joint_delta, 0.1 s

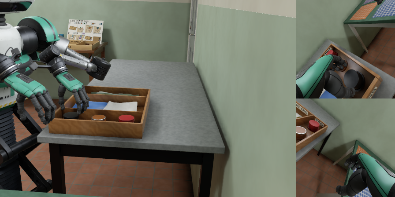R joints 102 82 -86 133 75 -64 36, 443 -221 990, 1 1 -100, 94 33 1, 63, tips 15 8 125, 21 86 126, 3 86 125, -12 86 122, -27 88 109. L joints 64 33 -69 139 31 -110 81, 365 29 920, 0 -1 -100, -100 2 0, 67, tips 15 -6 124, 21 -88 125, 4 -88 126, -13 -88 122, -28 -88 109. Torso joints 226. Base. Camera 1070 -822 1325, -39 86 -32, 91 42 3

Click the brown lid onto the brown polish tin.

R501500501500501499500501t500499500i500500500m500501500r500500500l500500500 L537506502503542498512499t500500500i500500500m500500500r500500500l500498500 T499 B500500500
